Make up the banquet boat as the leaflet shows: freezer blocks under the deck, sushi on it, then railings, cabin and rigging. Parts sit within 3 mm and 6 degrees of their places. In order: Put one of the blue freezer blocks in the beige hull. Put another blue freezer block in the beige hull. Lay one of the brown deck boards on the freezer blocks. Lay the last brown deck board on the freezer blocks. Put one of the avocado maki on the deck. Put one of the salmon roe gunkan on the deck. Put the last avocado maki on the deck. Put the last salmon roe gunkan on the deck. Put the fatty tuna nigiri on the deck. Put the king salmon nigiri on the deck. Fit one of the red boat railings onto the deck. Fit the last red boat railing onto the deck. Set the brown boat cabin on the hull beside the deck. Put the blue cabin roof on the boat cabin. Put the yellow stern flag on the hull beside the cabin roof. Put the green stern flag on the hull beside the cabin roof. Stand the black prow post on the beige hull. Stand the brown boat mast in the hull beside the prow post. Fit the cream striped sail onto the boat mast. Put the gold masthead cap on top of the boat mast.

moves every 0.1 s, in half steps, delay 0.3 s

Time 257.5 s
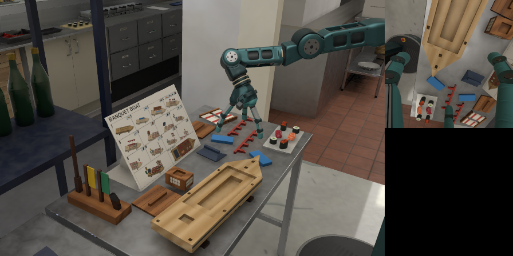C527 R548647538500600500430500572148t500416653i573542653m427542653e600575555

hold
R502502508500502500500t500506500i495497500m505497500e501518506
R504508520502506498500t500512500i490494500m510494500e507532513
R508516543501514494500i490494500m510494500e510534526
R510526572500522492500t500509500i491495500m509495500e510528543
R513532595500528492500t500506500i491495500m509495500
R517536611503532493500t500505500i491495500m509495500
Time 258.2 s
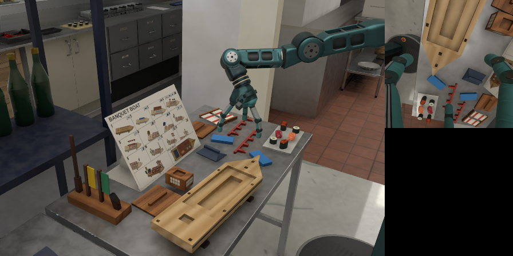C527 R549648540501600501433500574135t500424653i566538653m434538653e601578556

R520540618503534493500t500505500i491495500m509495500
R523538620501534496500t500507500i491495500m509495500
R525536619502534500500t500508500i490495500m509495500
R527536619502534502500t500508500i492495500m508495500
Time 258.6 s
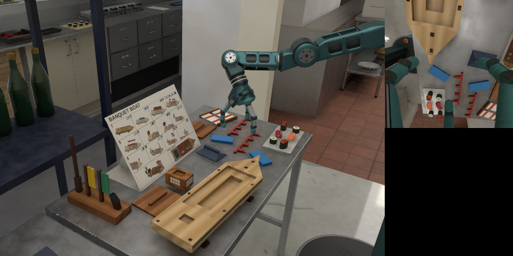C527 R552655562507600501451503587113t500433653i555532653m445532653e603586568

R531532618505534503500t500508500i496498500m504498500
R531530618505534505500t500508500i497498500m503498500
R531530610506532507500t500499500i499499500m501499500
R530524598508528508500t500502500i489494499m511494499
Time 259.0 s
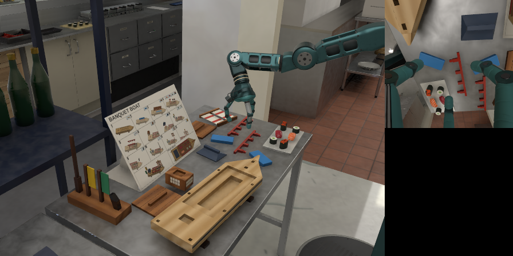C527 R557663588508600499475503597092t500442653i545526653m455526653e609594584

R523518573508520508500t500502500i499500500m501499500
R514512546505514505500
R507506523503508503500t500501500i502501500m498501500
R502502508t500503500i502501500m497501500
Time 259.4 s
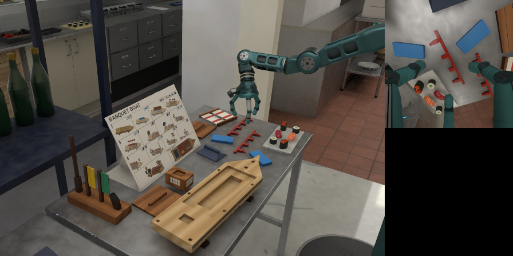C527 R564669611503600502498498600081t500445653i540523653m460523653e619602595

hold
R500500500
Ri501501500
B500500505
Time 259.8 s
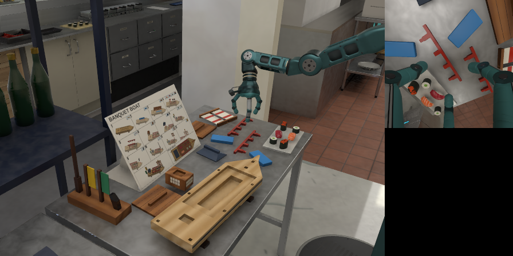C527 R565670616500600504503496600082t500449653i542524653m458524653e622605598

B500500518
B500500535
R497500496 B500500550
B500500560
R499500496 B500500566
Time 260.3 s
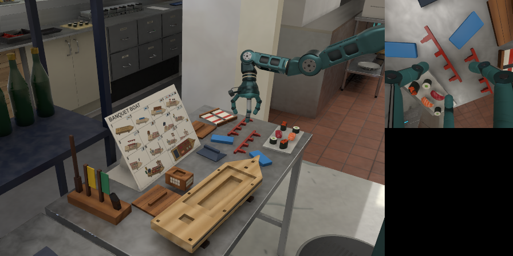C527 R564670613500600504500496600082t500450653i543525653m457525653e621605596

B500500566
B500500561
B500500552
B500500539
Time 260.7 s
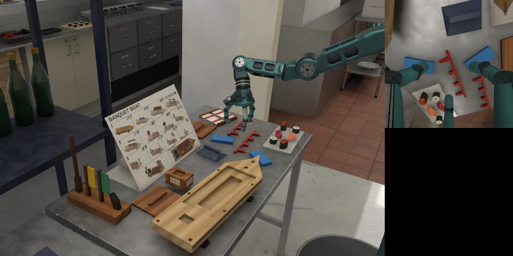C527 R554670589500600504483496598082t500450653i543525653m457525653e614604582

B500500522
R499500504 B501500509
B504500508
B508500517
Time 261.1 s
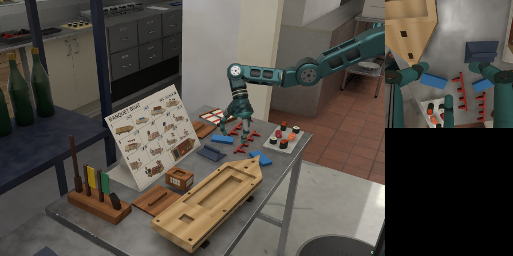C527 R550670565499600504468496595082t500450653i543525653m457525653e609605568

B513500529
B518501539
R496502497 B523501548
B526501555
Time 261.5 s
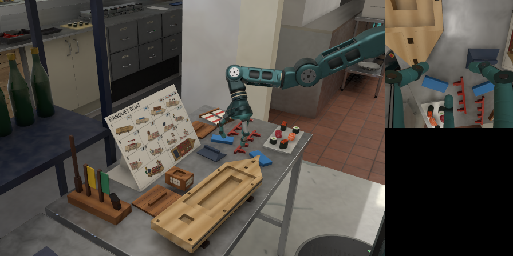C527 R548670561499600504464496593082t500450653i543525653m457525653e607604566

R501500498 B529502563
R501500498 B532502570
B534502573
B535502576
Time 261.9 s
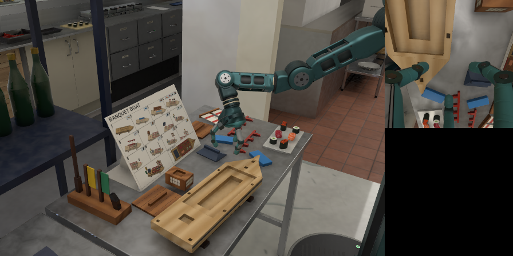C527 R538670543498600504452496587082t500450653i543525653m457525653e597604556

R499500497500498500500 B537503580
B537503580
B536503578
B535503575
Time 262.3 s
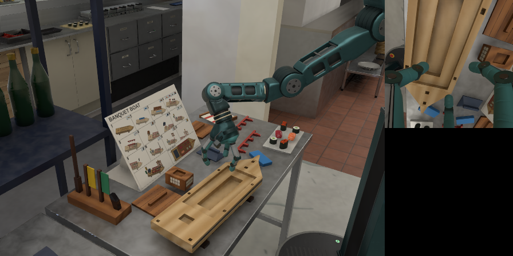C527 R530670513497600503433496575082t500450653i543525653m457525653e583605538

B534503572
B531502566
B528502560
R500500503 B525502554
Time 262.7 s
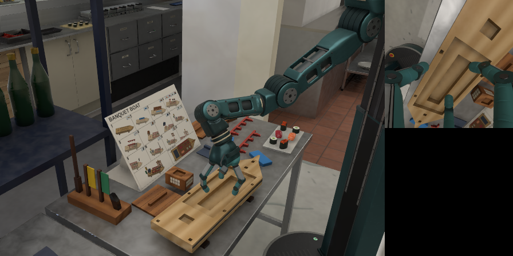C527 R528670478497600503417496556082t500450653i543525653m457525653e574604516

B521501545
B517501535
B513501527
B508501518
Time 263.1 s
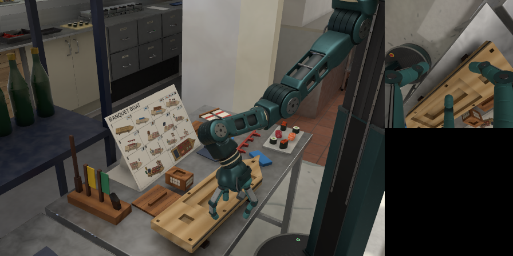C527 R532670451496600502408496539083t500450653i543525653m457525653e570604497

R499498503500502500500
R500498504
hold
hold
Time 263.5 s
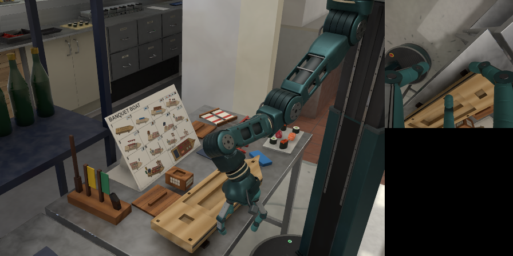C527 R535670440496600502405496531082t500450653i543525653m457525653e569604489

hold
hold
R494504510500504500500 B500500500
R488510528498508501500
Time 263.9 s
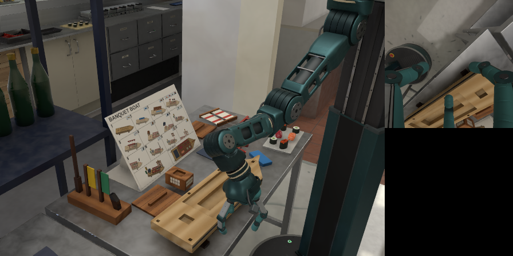C527 R535670440496600502405496532082t500450653i543525653m457525653e569604489

R481516555495516503500
R476522578491524505500
R472526601489532509500
R474524616488536511500
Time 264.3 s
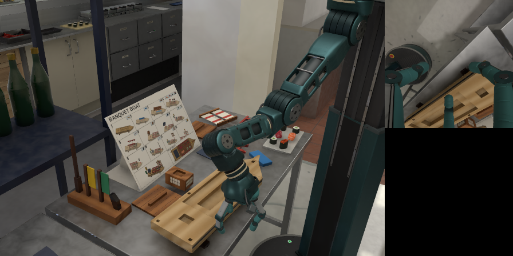C527 R534671443496600501406496534083t500450653i543525653m457525653e569607491

R481518624488538511500
R488510624489538513500
R497502624492538514500
R504498624495538512500
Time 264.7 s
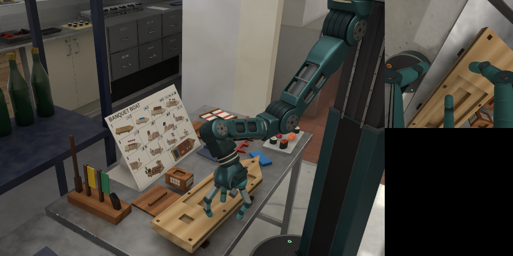C527 R528676463490599495417494555083t500451653i543525653m457525653e576624510

R513496624499538510500
R521494622500540509500
R529492619501544506500
R537494617503544505500
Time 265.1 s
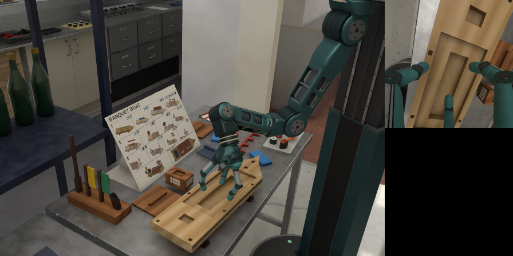C527 R527677490479597492437492577083t500451653i543525653m457525653e589635527

R545496615502546503500
R553496613502548499500
R560496609502550496500
R565498606502554496500
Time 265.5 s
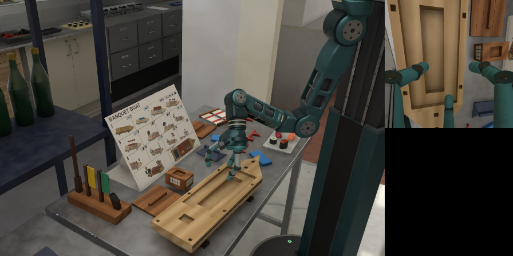C527 R533675517472596500464490593083t500451653i543525653m457525653e605641536

R569502601501556493500
R575506595497560490500
R575512586494562490500
R573518580493564488500
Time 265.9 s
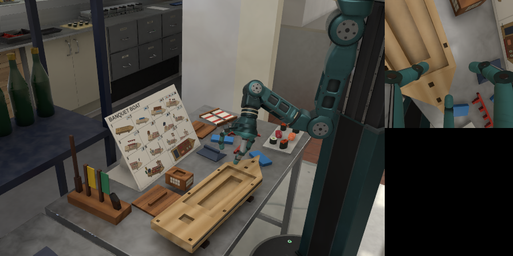C527 R546674541475596509501490600083t500451653i543525653m457525653e620642538

R570522570491564489500
R565526562488564491500
R560532556485562490500
R555534552485558490500
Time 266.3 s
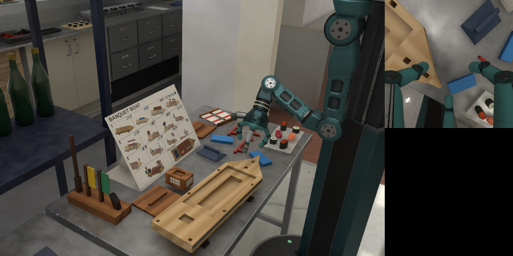C527 R563676560487598513545494589083t500451653i543525653m457525653e628642533

R542536541487548494500
R528536528491534496500
R513530515496518498500
R504520507
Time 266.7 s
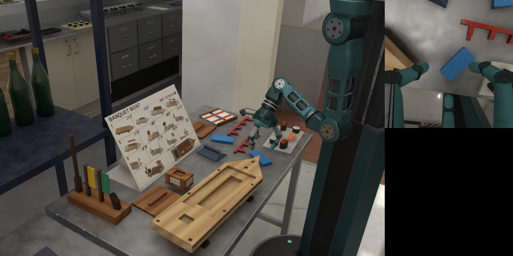C527 R577683572498600504580499561083t500451653i543525653m457525653e628642528

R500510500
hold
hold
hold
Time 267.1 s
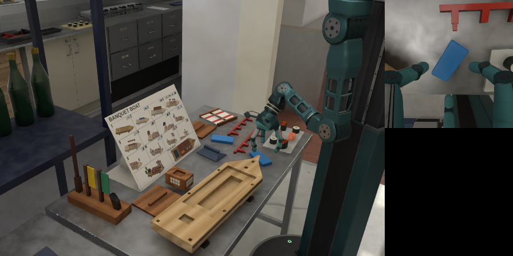C527 R581689576500600500588500547083t500451653i543525653m457525653e627642527

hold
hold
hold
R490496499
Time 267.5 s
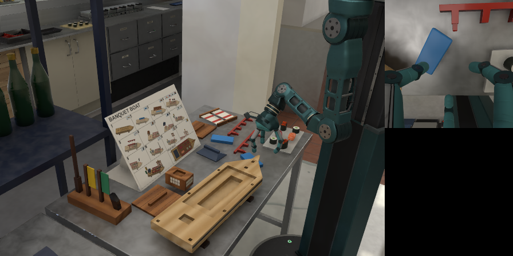C527 R580689576500600500588500547083t500451653i543525653m457525653e627642527

R476492498499502498500
R456488495
R446486494500504500500
R453496495
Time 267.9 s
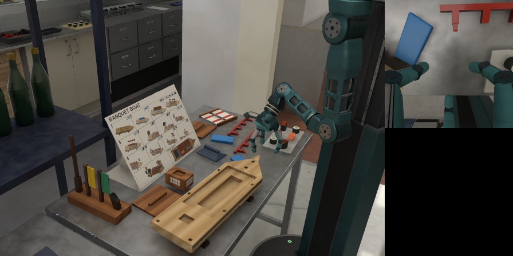C527 R580689576500600500588500547083t500451653i543525653m457525653e627642527

R468510496499504503500
R485514497
R496512498
R500508500
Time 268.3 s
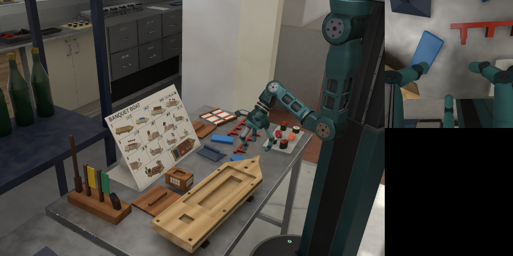C527 R570687575501600500589499545083t500451653i543525653m457525653e626642532

hold
hold
hold
R494496494
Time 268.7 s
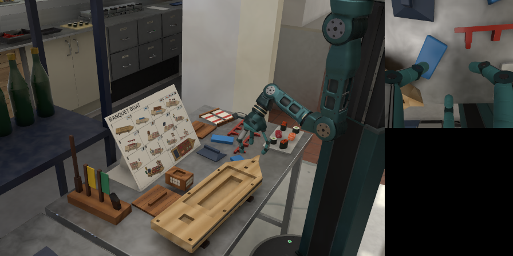C527 R568690574500600500590500544083t500451653i543525653m457525653e626642532

R484490488
R472486479501500497500
R464484472
R467494475
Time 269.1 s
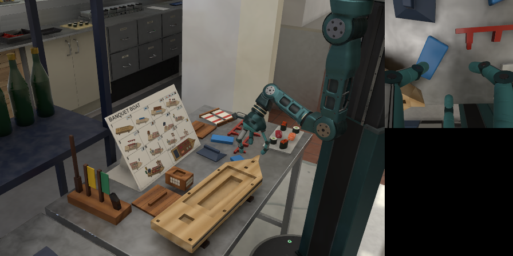C527 R567689574500600500590500544083t500451653i543525653m457525653e626642532

R478508482499500503500
R491514492
R499514498
R500508500
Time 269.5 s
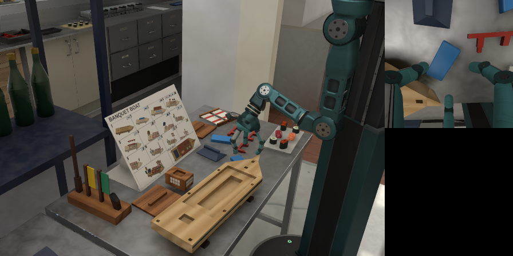C527 R560687569501600500590499544083t500451653i543525653m457525653e625642534

hold
hold
R500500500
R500502500
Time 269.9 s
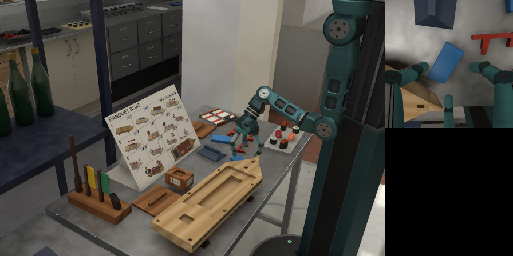C527 R559690568500600500590500544083t500451653i543525653m457525653e625642534

R500510500
R500520500
R502528499
R500534500
R500534500
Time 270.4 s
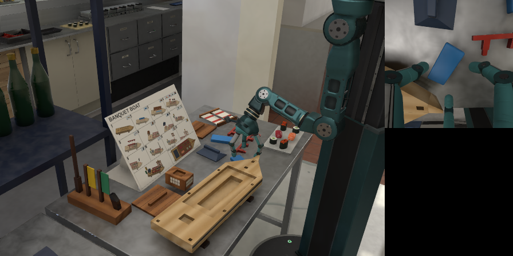C527 R559691568500600500590500544083t500451653i543525653m457525653e625642534

R500530500
R500524500
R500518500
R500512500
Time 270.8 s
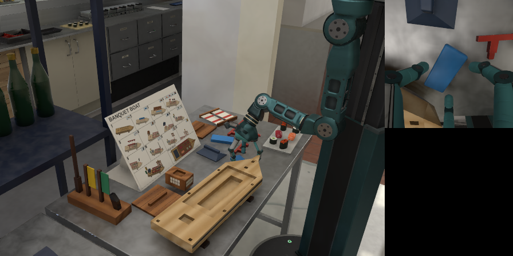C527 R559698568500600500590500544083t500451653i543525653m457525653e626642534

R500508500
hold
hold
hold
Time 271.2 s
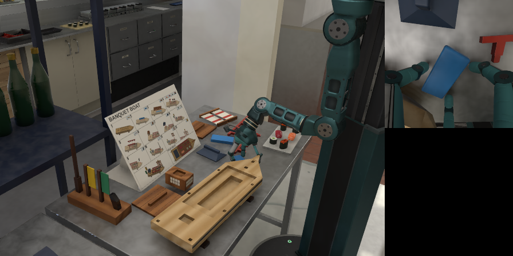C527 R559702568500600500590500544083t500451653i543525653m457525653e626642534

Rt500505500i496497500m504497500
hold
Rt500505500
Rt500506500i496497500m504497500
Rt500506500i495497500m505497500
Rt500506500
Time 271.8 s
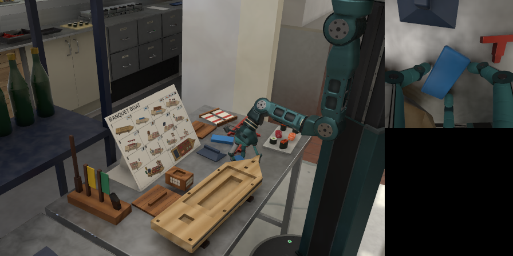C527 R559702568500600500590500544075t500455653i540523653m460523653e626642534

Rt500500499i500500499m505497500
hold
Rm505497499
Rt500503499i498499500m502499499
Rt500508499i492495499m507496498
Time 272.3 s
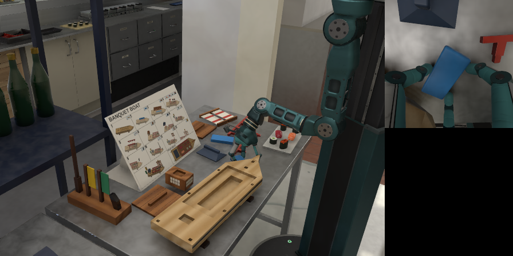C527 R559702568500600500590500544069t500457653i537521653m464521653e626642534

Rt500513498i487492498m512493497
R500494500t500514497i486492497m514492496
R500486500t500515497m513492496
R496476500504492500500t500514497i491494497m511493496
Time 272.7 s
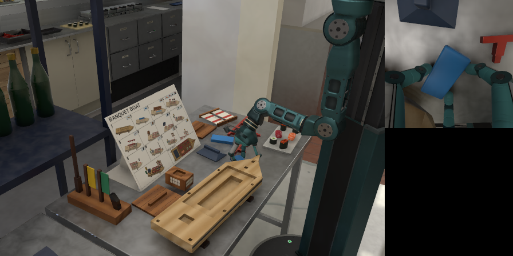C527 R559702568500600500590500544065t500457652i535520652m466520652e626642534

R490468503512478500500i494495498m510493497
R481468506520462502500i494495498m510492497
R472472507528448505500i494495498m509492497
R465476504532440504500i494495498m509492497
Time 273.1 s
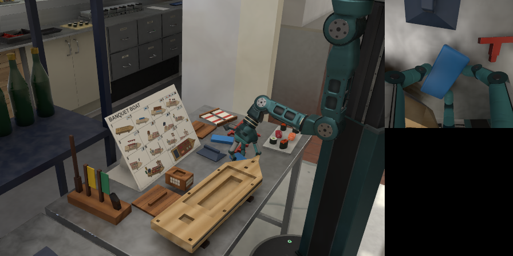C527 R559698568500600503588499548060t500457653i531518651m469518652e626642534

R462478501534436503500i494494498m509491497
R458480499533434506500i494494498m509491497
R454480496533432506500i495494498m508490497
R450480494532432504500i495493498m508490497
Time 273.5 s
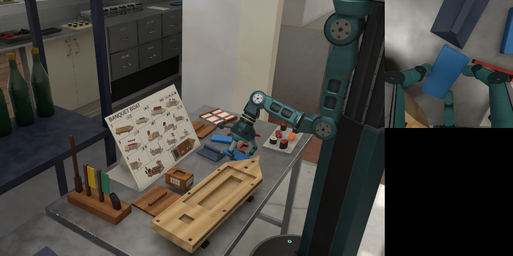C527 R552693570492597523563487577060t500457653i531518651m469518652e624642536

R448480490532434504500i495493498m508489497
R447480484532434504500i495493498m508489497
R446480478532432504500i495493498m507489497
R447480472532430503500i496493498m507489497
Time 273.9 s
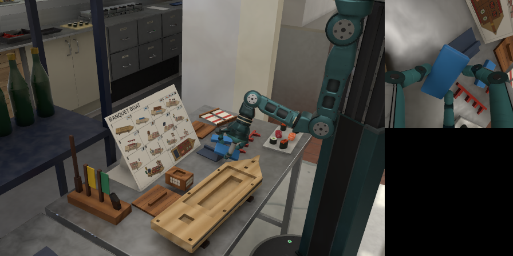C527 R541688570472588538519466592060t500457653i531518651m469518652e621642538

R448478465532430503500i496493498m507489497
R448480458530430504500t500515497i496493498m507488497
R453482453529430502500i497492498m506488497
R456482447531428501500i497492498m506488497
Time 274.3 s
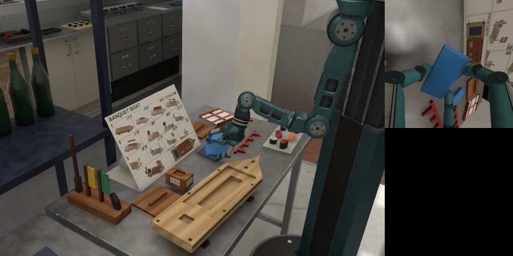C527 R529683564449577538474444579060t500457653i531518651m469518652e616642539

R460484442530428499500i497492498m506488497
R466486441528432500500i497492498m506488497
R472488442523438501500i497492499m506489498
R479490452518452499500i498492499m506489498
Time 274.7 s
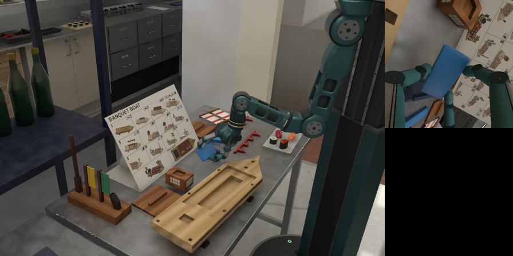C527 R518679553431569523442429540060t500457653i531518651m469518652e612642539

R487492468512468500500i498491499m506489498
R493496483507482500500i498491498m507489497
Ri498491498m507489497
Ri498491498m506489497
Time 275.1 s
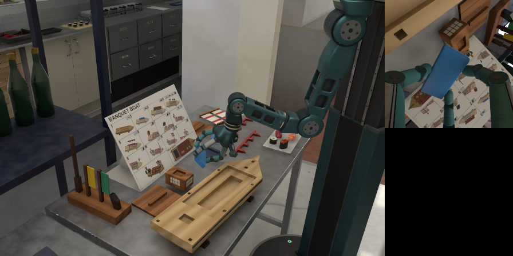C527 R512677541426567504433426502061t500457653i531518651m468518652e607641538

R502500499i498491499m506489497
Ri498491499m507489497
R500498496502494499500i498491499m506489497
R496498489504486500500i498491499m506489497
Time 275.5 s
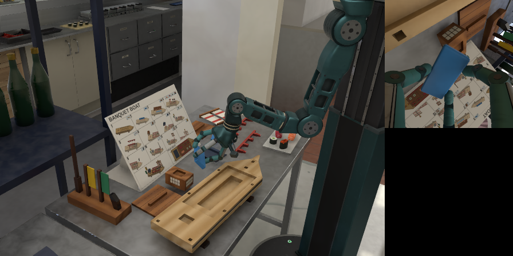C527 R512677540426567502433426497061t500457653i531518651m468518652e607641537

R490494474510474501500i498491499m507489497
R485492453518458499500i498491499m507489497
R485490437524442498500i498491498m507489497
R487488429527432499500i498491498m507489497
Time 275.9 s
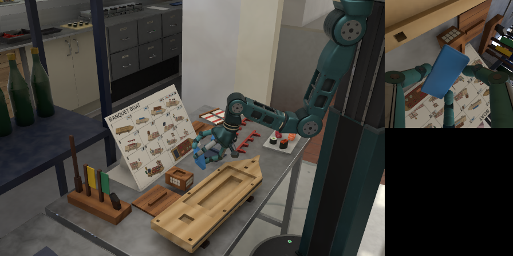C527 R511677538426567498433426490061t500457653i531518651m469518652e606641537

R491488424530428499500i498491498m507489497
R500492424530426497500i499491499m507489497
R507496427531428494500i499491499m507489497
R512504433531430494500i499491499m507489497
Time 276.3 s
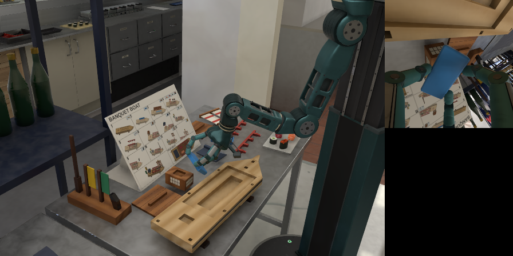C527 R508674524432570478447432449060t500457653i531518651m469518652e602640535

R517508437533430493500i499491499m507489497
R523510443533430490500i499491499m507489497
R525512451535430489500i499491499m507489497
R526514457535432489500i499491499m507489497
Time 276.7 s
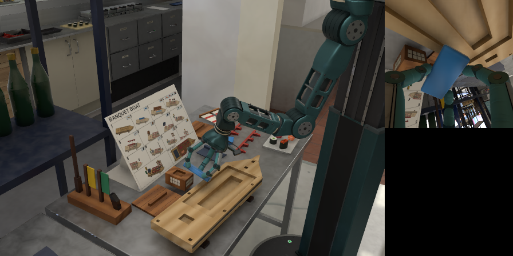C527 R511675508452580464482451415061t500457653i531518651m469518652e597638531

R526512460535434489500i499491499m507489497
R528510464535434489500i499491499m507489497
R526510469536434491500i499491499m507489497
R525510474536436491500i499491499m507489497
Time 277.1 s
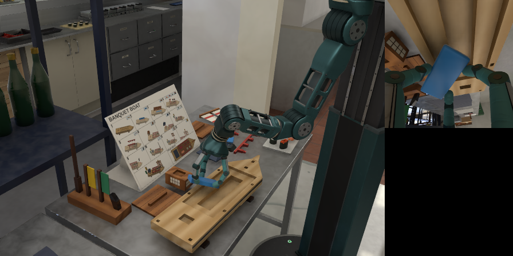C527 R517678497478592469527475407061t500457653i531518651m469518652e593637525

R521512476533444490500i499491499m507489497
R518518483527456491500i499491499m507489497
R510520490518470495500i499491499m507489497
R504518495i499491499m507489497
